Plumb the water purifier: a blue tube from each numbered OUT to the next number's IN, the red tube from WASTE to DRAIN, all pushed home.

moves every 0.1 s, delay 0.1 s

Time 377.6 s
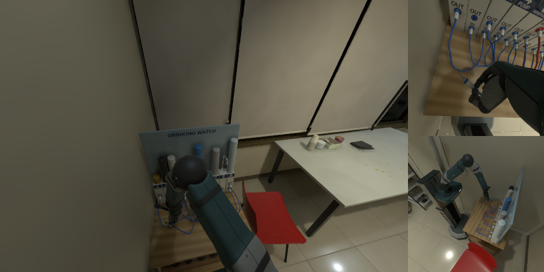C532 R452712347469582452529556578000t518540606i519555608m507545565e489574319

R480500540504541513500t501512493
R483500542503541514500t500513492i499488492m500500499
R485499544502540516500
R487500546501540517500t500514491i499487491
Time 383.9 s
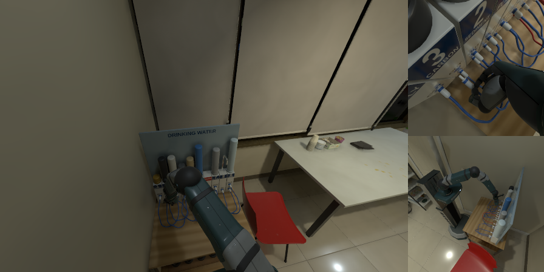C532 R435722386431573500570566527000t518539607i519555608m507544567e486597331

R503506504t500504498i500496498
R504507502501500501500
R503506501502500501500t501505497i501495497
R502505500t501506497m500500499
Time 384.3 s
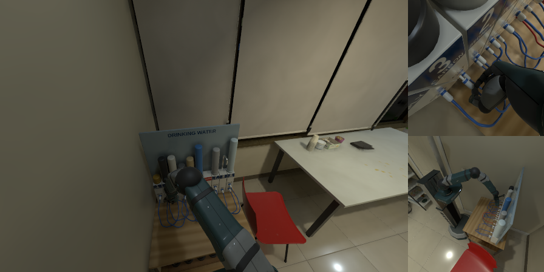C532 R435724388431572500569566528000t517539607i519555609m506544567e486599332

R502504500i501494496
R501502500i501495497
Rt501504498i501496498m500500501
hold
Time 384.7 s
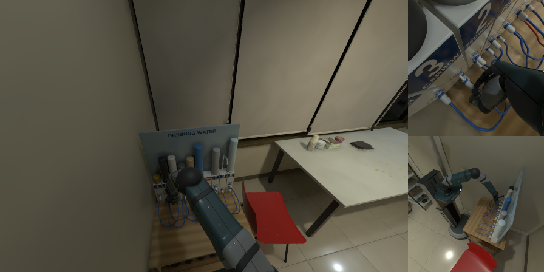C532 R436725388431572501569566529000t518539607i519555608m506544566e487600333

Rm500500502
R499503501501501501500m500500502
R499504502502501502500
R498503502502501502500
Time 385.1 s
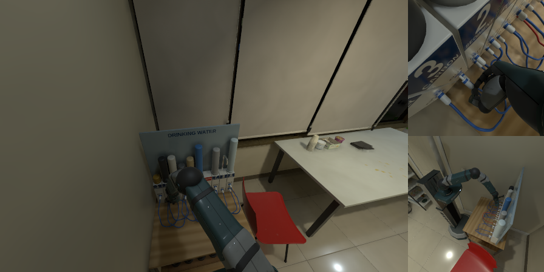C532 R437725389430572502569566529000t518539607i519555609m506544568e487600333

R497502503
R497502503i501496497
R496501503
R496499502
